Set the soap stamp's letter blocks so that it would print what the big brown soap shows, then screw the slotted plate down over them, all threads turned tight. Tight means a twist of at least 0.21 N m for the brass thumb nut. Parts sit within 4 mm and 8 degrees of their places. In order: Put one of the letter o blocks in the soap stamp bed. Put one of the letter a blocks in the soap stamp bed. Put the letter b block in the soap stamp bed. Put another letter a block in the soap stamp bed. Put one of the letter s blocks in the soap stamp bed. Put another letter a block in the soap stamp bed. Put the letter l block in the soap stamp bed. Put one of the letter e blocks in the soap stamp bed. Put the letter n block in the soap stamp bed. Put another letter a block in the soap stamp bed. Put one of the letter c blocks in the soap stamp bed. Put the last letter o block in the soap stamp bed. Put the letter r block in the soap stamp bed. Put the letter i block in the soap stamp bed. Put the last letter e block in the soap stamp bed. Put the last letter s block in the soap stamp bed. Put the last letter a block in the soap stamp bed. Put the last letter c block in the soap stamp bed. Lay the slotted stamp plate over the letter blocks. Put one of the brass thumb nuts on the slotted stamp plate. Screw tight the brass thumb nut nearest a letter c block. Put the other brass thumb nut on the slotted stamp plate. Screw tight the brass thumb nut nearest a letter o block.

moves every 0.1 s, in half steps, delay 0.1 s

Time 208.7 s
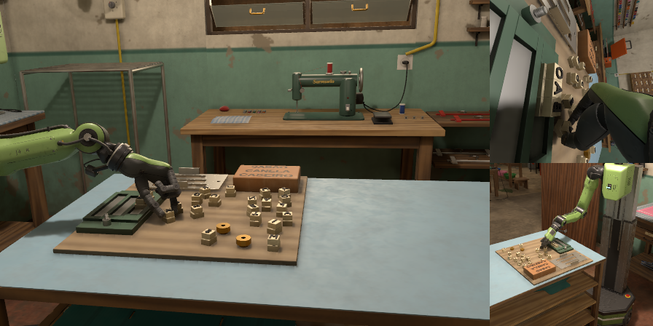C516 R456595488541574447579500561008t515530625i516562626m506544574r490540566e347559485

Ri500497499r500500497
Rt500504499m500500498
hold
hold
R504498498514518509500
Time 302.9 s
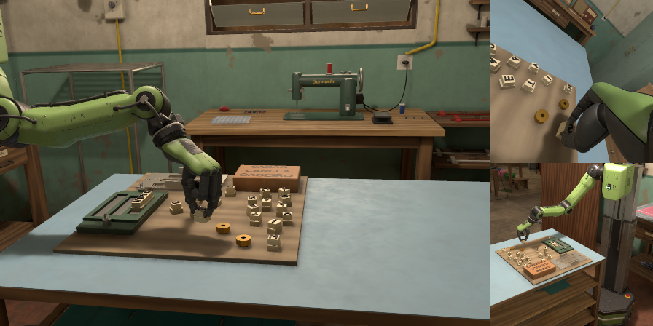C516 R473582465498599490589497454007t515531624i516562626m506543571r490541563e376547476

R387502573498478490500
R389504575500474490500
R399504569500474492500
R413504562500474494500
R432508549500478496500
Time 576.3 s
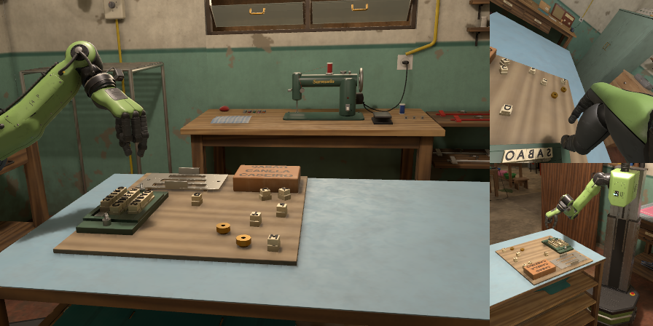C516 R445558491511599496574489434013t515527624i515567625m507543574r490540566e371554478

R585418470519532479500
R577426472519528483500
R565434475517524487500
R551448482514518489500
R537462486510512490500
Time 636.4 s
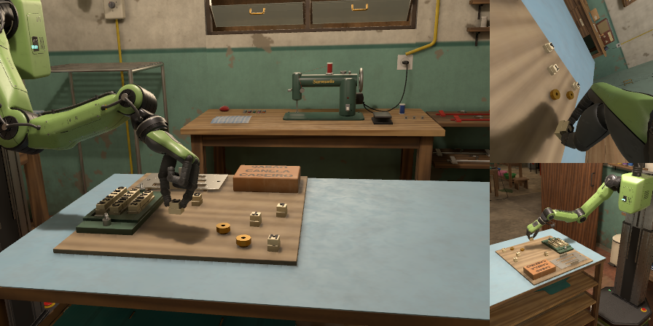C516 R464583469489590457597500476008t515530625i515562626m506544571r490540563e375554507

R459494516500504496500
R437498525498504494500
R421498530498504494500
R408500536498504494500
R402500539498502492500
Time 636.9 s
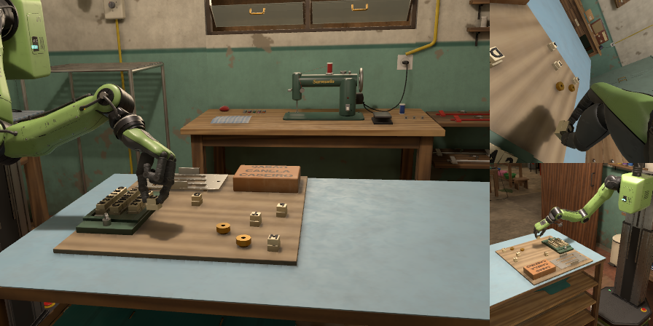C516 R447582476493590456596495473008t515530625i515562626m506544571r490540563e357559503

R400502539498500492500
R402500539500496492500
R412500536500492494500
R425502530500490494500
R445506523500488496500
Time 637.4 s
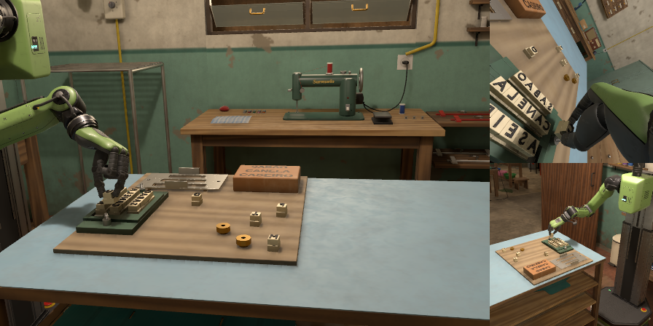C516 R423582485502589455597487478008t515530625i515562626m506544571r490540563e329554493

R461510518500488498500
R479508511500492500500
hold
R500502502
hold
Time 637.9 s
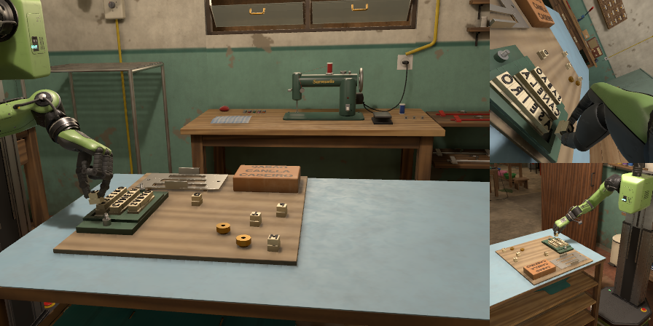C516 R418583487505589455598486484008t515530625i515562626m506544571r490540563e322549489

R500502500
R500512502502498500500
R498524502504498500500
R498526502506500500500
R500522500
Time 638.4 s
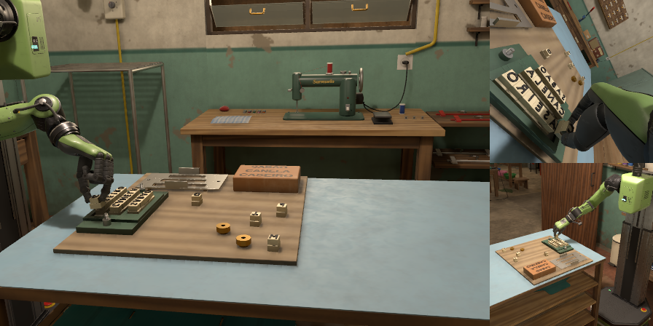C516 R418587488506590457598486484008t515530625i515562626m506544571r490540563e321550490

R500514500504500500500
R500508502
R500506502
R500508502
R496506502502500500500
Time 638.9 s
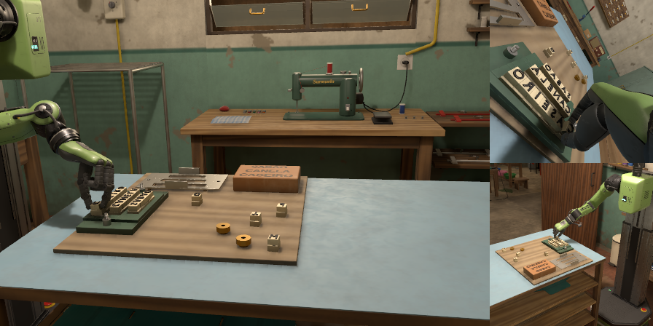C516 R418590488506591459598486484008t515530625i515562626m506544571r490540563e320551492

hold
R498502502498500504500
R502506504495500512500
R506508504493500516500
R508506504493500518500
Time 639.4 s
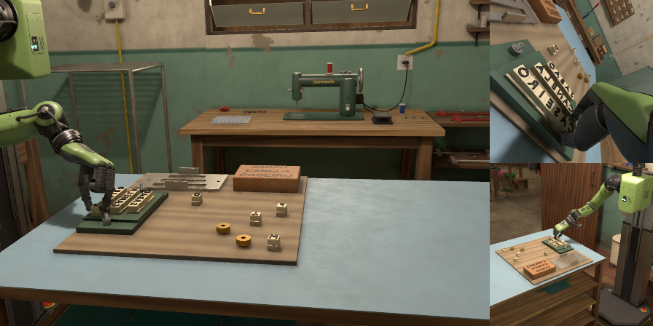C516 R418592488498590456599494484007t515531625i515563626m506544571r490540563e323555495

hold
R502500502
hold
hold
Rt501502499i501498499
Rt500501500i500500501
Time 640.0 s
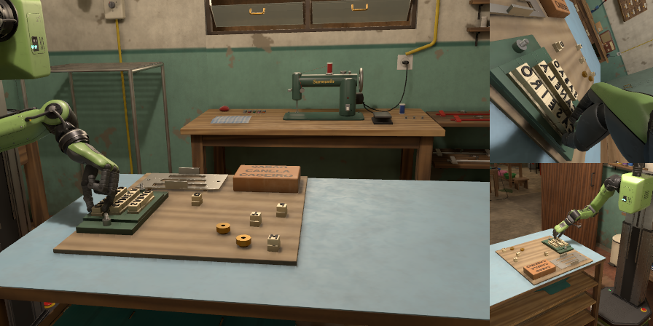C516 R419592489495589455599497484008t514531625i515562626m506544571r490540563e325558498

Rt500499500i500502500
Rt500497500i499503500
Rt500496500i499504499
Ri499505500m500500501r500500501
Rt501499500i500503500m500500502r500500502
Ri500502500r500500503
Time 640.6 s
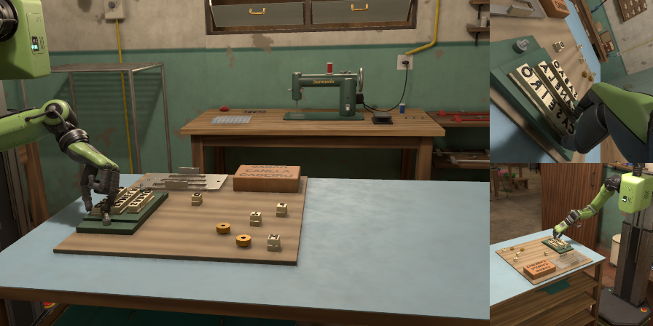C516 R418592489495589455599497484014t514527625i515566626m507544572r490540563e325558498

Ri500501499m500500502
hold
hold
Ri500503500
R500498500
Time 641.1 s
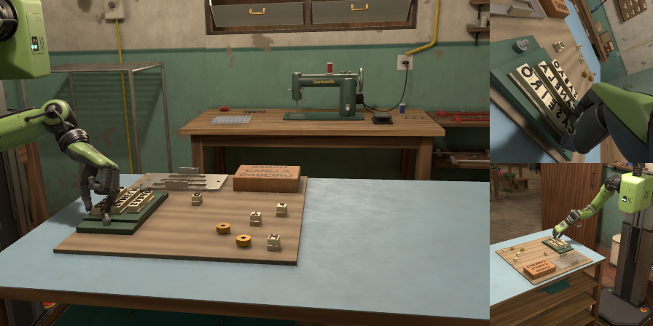C516 R418592489496589455599497484013t515527625i515565625m507544574r490540566e325558498

R500492500498500500500
R502484500
R502474502496500500500i500500501
R500476502i500499501
hold
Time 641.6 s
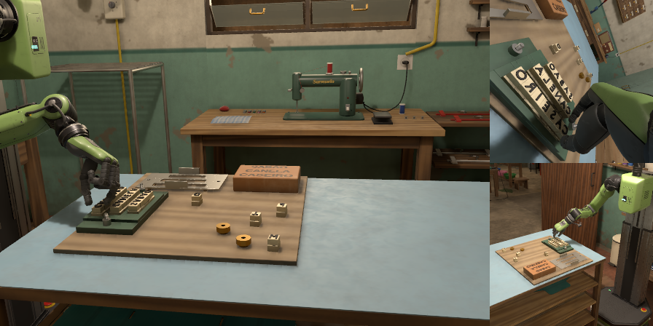C516 R419587489495588453599497484014t515527625i515568626m507544574r490540566e326557497

hold
hold
R500496500
R500488500e498486498
R500476500e498474498
R500466500e498462498
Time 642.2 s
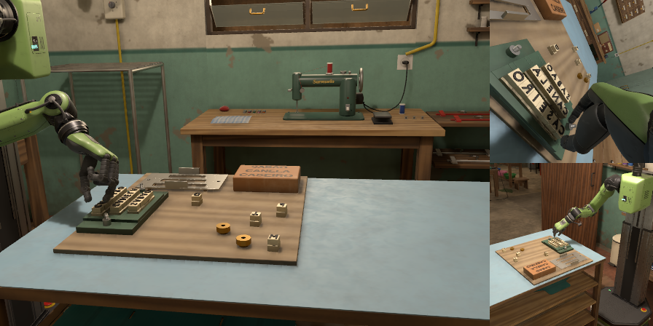C516 R419585489495588453599497484014t515527625i515567626m507544574r490540566e326554497

R500456500e498456498
R500446500e500452496
R500440500e502450494
R500446500e500452496
R500452498e500452498
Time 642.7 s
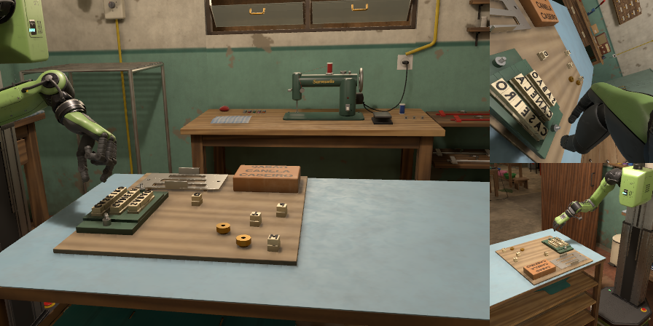C516 R419572489496588452599496484014t515527625i515567626m507544574r490540566e327542496

R500454498e498454498
R500452500e500454498
R500454500e498454498
R500452500e498454498
R500452500e500454498
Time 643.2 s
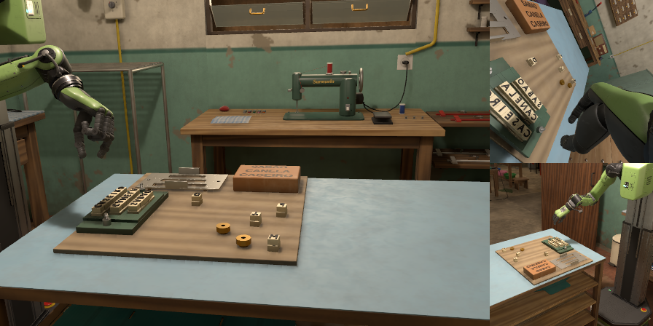C516 R418559489495588453599496484014t515527625i515567626m507544574r490540566e327529496

R500454500e500454498
R500454498e498454498
R500454498e498454498
R500456500e498454498
R500462500e496456500
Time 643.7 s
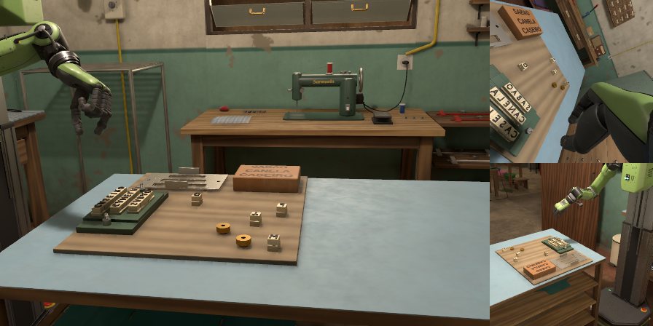C516 R419547489495588452599496484014t515527625i515567626m507544574r490540566e327517496

R500474500e496464502
R500486500
hold
hold
hold
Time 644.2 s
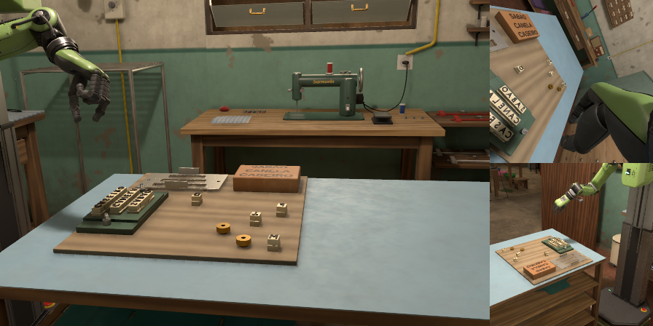C516 R418542489495588453599497484014t515527625i515567626m507544574r490540566e326512497

R498498500502502498500
R480500503510520498500
R460502504518538497500
R448502504524552493500
R446502505524560491500
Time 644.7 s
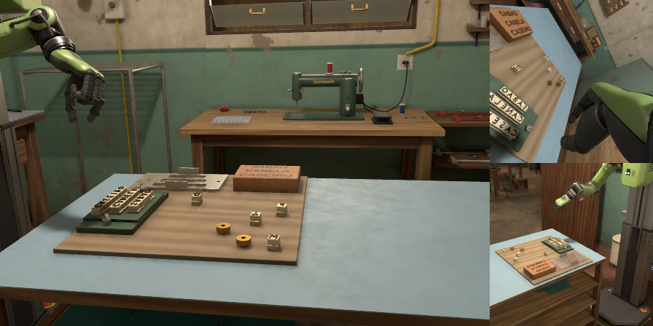C516 R413543490490592462594497466014t515527625i515567626m507544574r490540566e324511495

R446504503521562489500
R450504504519562487500
R450502504517564485500
R450502504515564483500
R450504504513564481500
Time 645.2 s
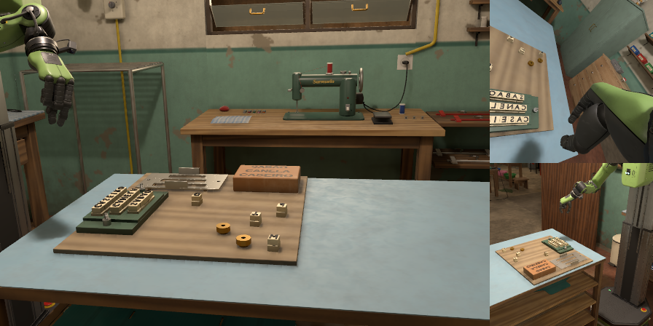C516 R399544492488599488560498420014t515527625i515567626m507544574r490540566e319508494

R448504504511564479500
R442504507509560478500
R438506509507554476500
R440506509505532476500
R450504506503510480500
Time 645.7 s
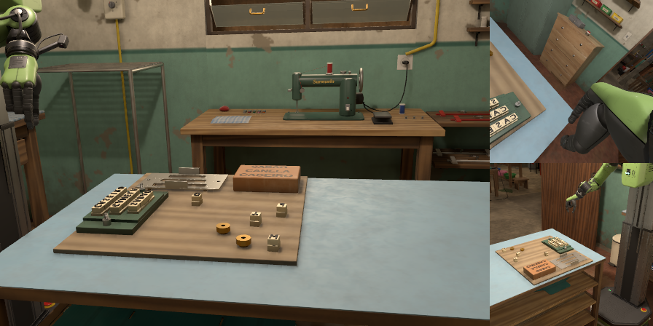C516 R384546494506600500510499401014t515527625i515567626m507544574r490540566e308501490

R472502505503500488500
R492502504502498496500
hold
R502500502
hold
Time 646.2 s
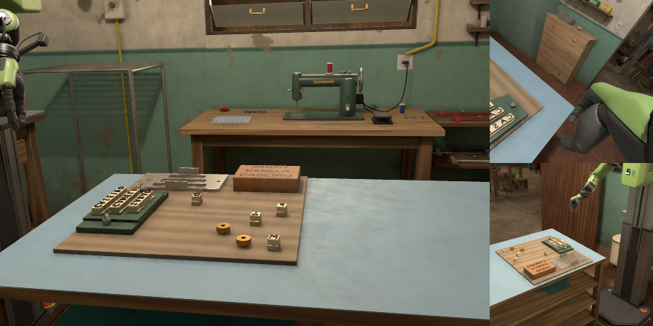C516 R380546495513599501510500400014t515527625i515567626m507544574r490540566e304494486

Rt500493501i499510500m499501505r500500502
Rt499473501i500532497m498511523r500500513
Rt499454493i502547490m497545540r497525542
Rt501448482i502546484m497576529r496562546
Rt500463481i506532485m500574508r495588521
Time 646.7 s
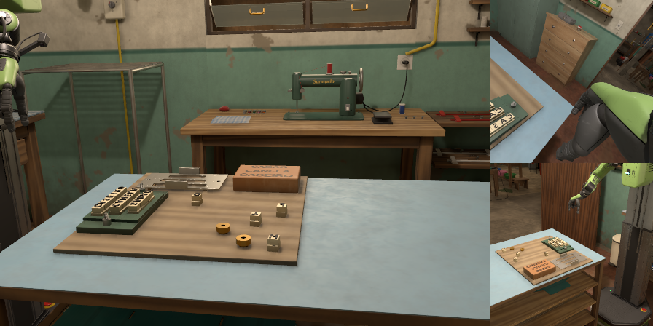C516 R380546495513599501510500400081t514492623i516606621m504570610r488550597e304494486

Rt498481487i505517490r500566497
Rt500494494
Rt501498498i501502498r502509494
hold
B500500506
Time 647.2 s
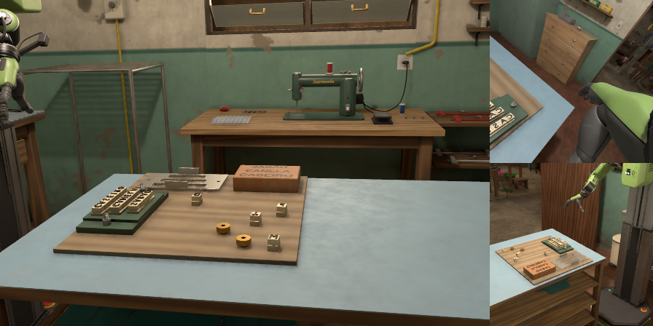C516 R380546495513599501510500400096t515464607i521629607m504630608r487630605e304494486

B500500517
B500500531
R502500502 B500500543
R504500502 B500500554
B500500563
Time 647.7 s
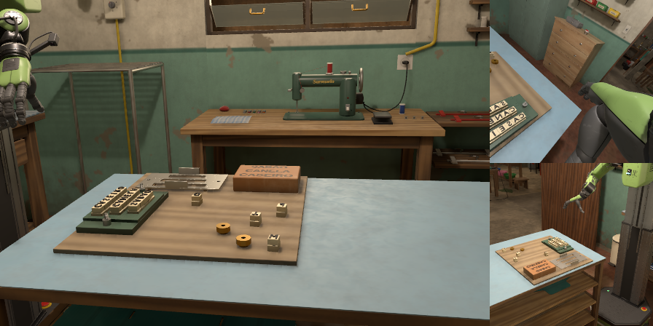C516 R389546501513599502520500402096t515464607i521630607m504630608r487631604e317494485

B500500569
B499500574
B499500577
B500500579
B500500577
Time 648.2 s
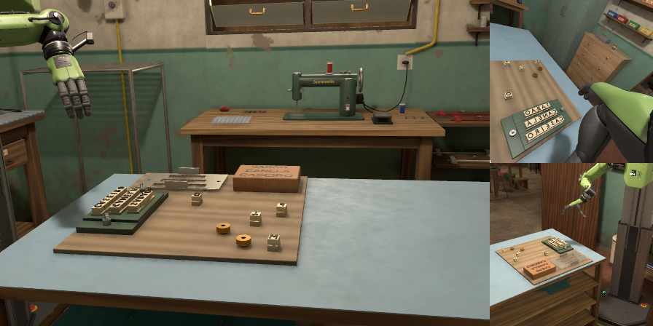C516 R411546522512599506545500411096t515464607i521630607m504630608r487631604e346494488

R502500502 B500500573
B500500568
B500500561
B499500551
B500500540
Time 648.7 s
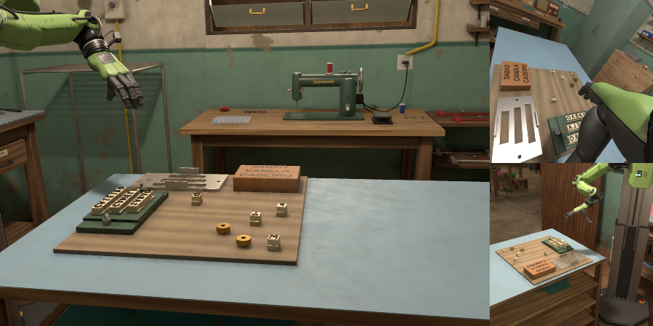C516 R426546546510599508566500425096t515464607i521630607m504630608r487631604e370495497

R498500498 B500500529
R498500498 B500500516
B499500507
B498500508
B496500518
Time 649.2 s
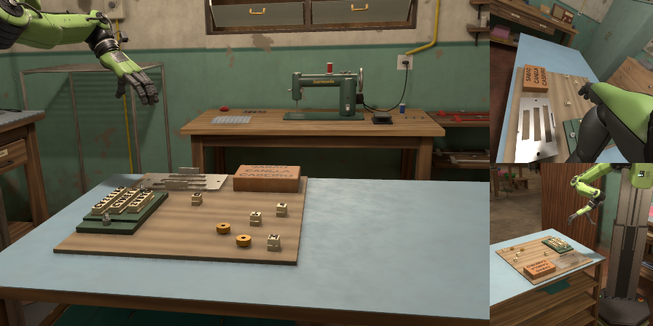C516 R429546554509599509572500430096t515464607i521630607m504630608r487631604e376494499

B494500530
B492500541
B491500551
R500498502 B489499559
B487499566
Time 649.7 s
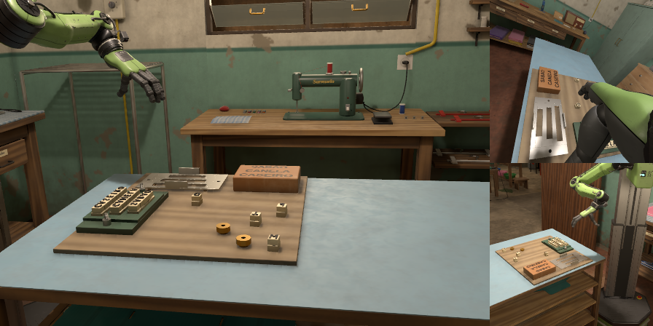C516 R430546567508599510581500441096t515464607i521630607m504630608r487631604e387494506

B485499571
B485499576
B485499579
B484499581
B484499581
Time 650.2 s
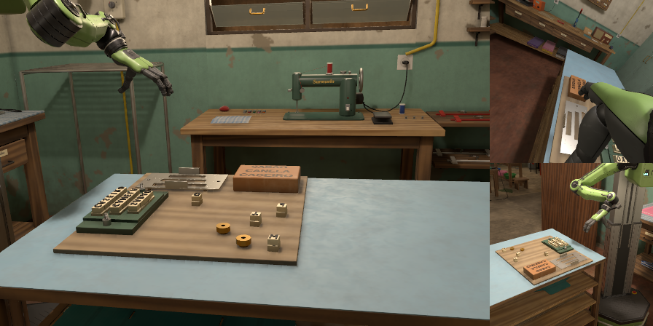C516 R427546592505599512594500465096t515464607i521630607m504630608r487631604e402495522

B484499580
R498500500 B485499576
B486499571
B487499566
B488499559
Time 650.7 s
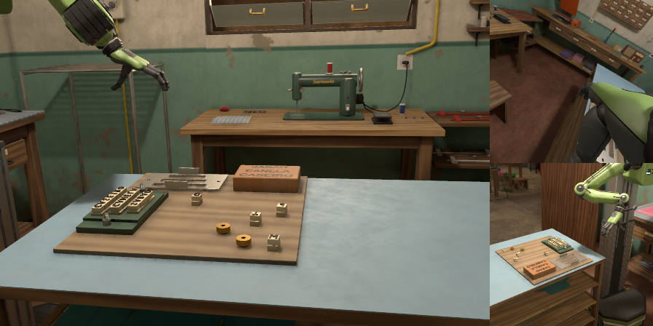C516 R416546615501599513600500493096t515464607i521630607m504630608r487631604e412495541

R500500500 B490499550
B492499540
R500500498 B494500530
B496500520
B498500510
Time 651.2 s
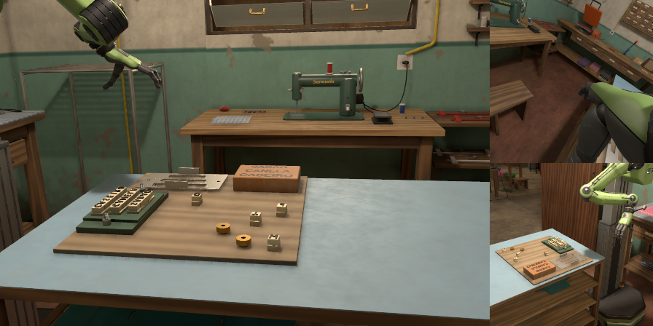C516 R408546627499599513600500509096t515464607i521630607m504630608r487631604e415494552

R500500500
hold
hold
R511512516500484498500t500503502i500498502m500497502r500498502
R522528531498468496500t500505504i500495504m500494504r500495504
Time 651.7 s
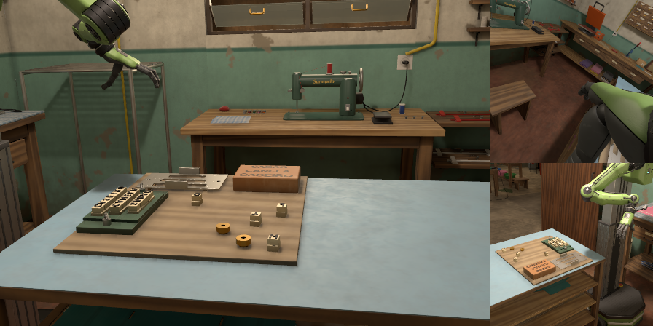C516 R408546628499599513599500511096t515464607i521629607m504630608r487631604e416493552

R534542542498454496500t500504504i500495504m500495504r500495504
R544548546500446494500t500503503i500496503m500497503r500496503
R552550542498442494500t500500499i500500501m500501500
R558550531496440492500t500500499i500500501m499500500
R563546517494442492500t500501501i500501500
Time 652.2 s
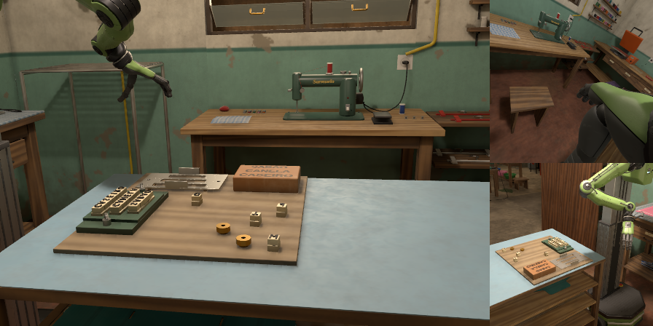C516 R419558638499600510584496554096t515468610i521625612m504626613r487625609e425482556

R570544505492442492500t500501501i500499501m500498501
R574542492490446492500t500500501i500499500m500499501
R573540480490448496500t500501500i500498501
R563532475494452502500t500499500i500499500
R551524472498458508500
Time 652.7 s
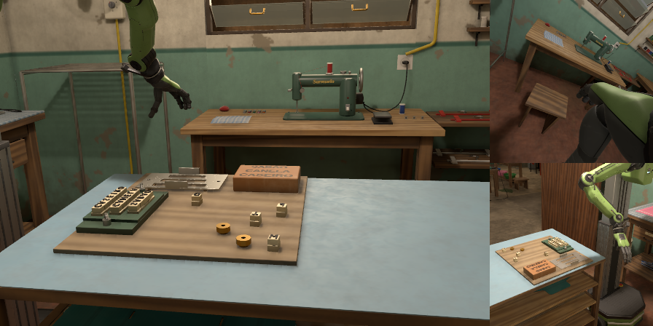C516 R438570636501600501547498588096t515469611i521623613m504625613r487625609e433469562

R539516468503464514500
R534512460505468516500t500500501i500501500
R541514440503474512500t500501501
R548518416498480506500
R547518402496486504500
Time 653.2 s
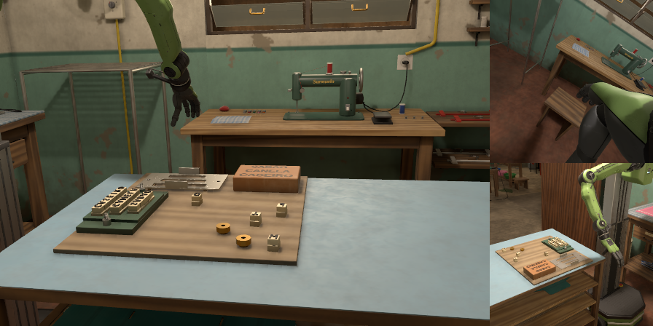C516 R449574624490600501518501598096t515469612i521624612m504625613r487625609e433467561

R541516396496490504500
R531514392496492502500
R523514391496494502500
R515512389498496502500
R507512390
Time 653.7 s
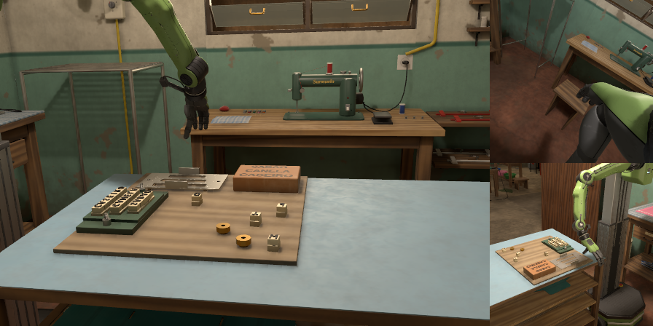C516 R458578595488599497510504599096t515469612i521624612m504625613r487625609e429471552

R501514388
R497514390502502500500
R493514402504502498500
R490512414504504498500
R489510432502504498500
